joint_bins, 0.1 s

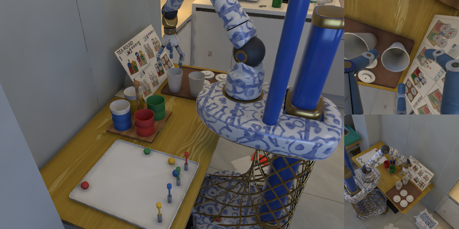R joints 21 36 -12 103 10 43 -27, 464 -237 919, 0 0 -100, 98 -20 0, 98, tips 0 -57 146, 49 29 146, -49 29 146. Torso joints 571. Base. Camera -36 970 1558, 30 -74 -60, -93 -37 -1

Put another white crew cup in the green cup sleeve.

132 133 129 126 129 125 124 177 128 128 128 128 128 128 128 128 128 128 128 128 128
